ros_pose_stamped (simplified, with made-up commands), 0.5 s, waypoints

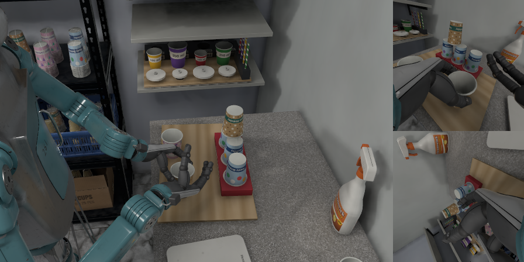R 488 -122 1135, 60 68 42, 58 0 -82, 88, tips 15 -5 125, 21 98 126, 4 98 126. L 458 -66 1020, 42 -62 -67, -78 -62 8, 58, tips 15 -10 125, 21 -82 125, 4 -83 125. Base. Camera 263 -729 1812, 25 70 -67, 94 -33 1
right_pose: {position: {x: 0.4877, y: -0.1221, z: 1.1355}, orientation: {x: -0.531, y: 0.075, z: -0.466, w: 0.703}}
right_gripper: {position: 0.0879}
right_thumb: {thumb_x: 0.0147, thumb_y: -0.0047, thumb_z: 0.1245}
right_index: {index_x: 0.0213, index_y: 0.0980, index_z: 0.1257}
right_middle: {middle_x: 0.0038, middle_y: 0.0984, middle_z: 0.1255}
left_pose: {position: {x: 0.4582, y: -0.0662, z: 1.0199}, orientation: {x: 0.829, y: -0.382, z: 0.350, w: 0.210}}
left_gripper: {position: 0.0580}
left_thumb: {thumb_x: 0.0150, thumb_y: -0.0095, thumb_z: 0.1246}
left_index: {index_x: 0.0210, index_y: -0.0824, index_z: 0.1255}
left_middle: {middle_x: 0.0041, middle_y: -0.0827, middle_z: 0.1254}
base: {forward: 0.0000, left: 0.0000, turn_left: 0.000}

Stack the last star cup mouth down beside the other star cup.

right_pose: {position: {x: 0.4877, y: -0.1218, z: 1.1355}, orientation: {x: -0.532, y: 0.075, z: -0.466, w: 0.703}}
right_gripper: {position: 0.0880}
right_thumb: {thumb_x: 0.0147, thumb_y: -0.0046, thumb_z: 0.1246}
right_index: {index_x: 0.0212, index_y: 0.0981, index_z: 0.1257}
right_middle: {middle_x: 0.0039, middle_y: 0.0987, middle_z: 0.1255}
left_pose: {position: {x: 0.4649, y: -0.0466, z: 1.0611}, orientation: {x: 0.796, y: -0.280, z: 0.397, w: 0.362}}
left_gripper: {position: 0.0414}
left_thumb: {thumb_x: 0.0153, thumb_y: -0.0139, thumb_z: 0.1244}
left_index: {index_x: 0.0210, index_y: -0.0783, index_z: 0.1254}
left_middle: {middle_x: 0.0041, middle_y: -0.0781, middle_z: 0.1250}
